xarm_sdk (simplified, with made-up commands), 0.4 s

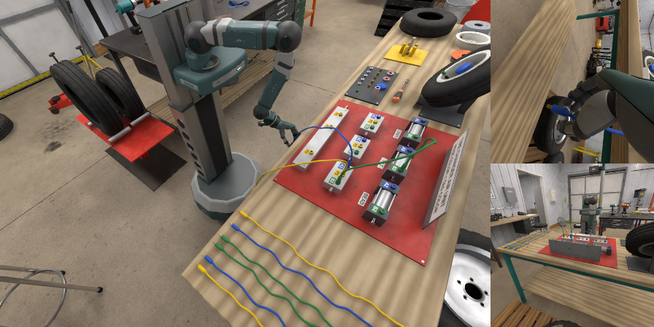R 431 151 723, 59 -27 -76, 41 91 -1, 26, tips 15 26 124, 24 67 126, 6 68 125. Base. Camera 806 -578 1570, -45 44 -78, 77 63 -8
arm.set_servo_cartesian([431.3, 151.0, 722.9, -179.3, 40.7, 156.4])
arm.set_gripper_position(235)
arm.move_thumb(15.1, 26.0, 124.4)
arm.move_index(24.1, 67.4, 125.6)
arm.move_middle(6.4, 67.6, 125.2)
base.move(0.0, 0.0, 0.0)

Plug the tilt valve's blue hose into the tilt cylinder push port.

arm.set_servo_cartesian([431.3, 151.3, 723.2, -179.4, 40.7, 156.5])
arm.set_gripper_position(105)
arm.move_thumb(15.2, 33.1, 124.4)
arm.move_index(24.2, 57.3, 125.7)
arm.move_middle(6.4, 59.1, 125.2)
